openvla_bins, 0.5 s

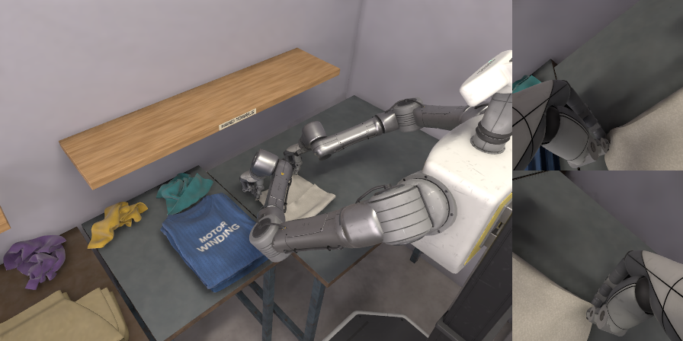R 161 3 1647, 14 83 54, -66 -33 68, 0, tips 18 44 133, 18 59 134, 7 48 68, -11 47 60. L 0 96 1550, 14 83 54, 63 35 -69, 0, tips 17 -42 133, 18 -57 134, 7 -48 68, -11 -46 60. Base. Camera 1139, 0 -74 -67

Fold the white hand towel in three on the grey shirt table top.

131 123 119 132 125 131 0 128 128 128 128 128 128 128 128 128 128 128 128 132 123 118 132 125 131 0 128 128 128 128 128 128 128 128 128 128 128 128 128 128 128
